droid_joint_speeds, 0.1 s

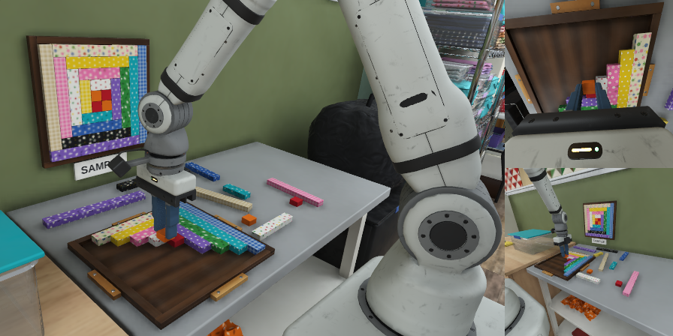R joints -21 25 121 0 34 107, 471 159 54, 0 0 -100, 100 7 0, 24. Torso joints 443. Base. Camera -43 513 434, 61 -70 -37, -72 -69 9

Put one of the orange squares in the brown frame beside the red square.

[0.00, 0.01, 0.01, 0.00, -0.01, -0.01, 0.83, 0.000, 0.000, 0.000, 0.00]
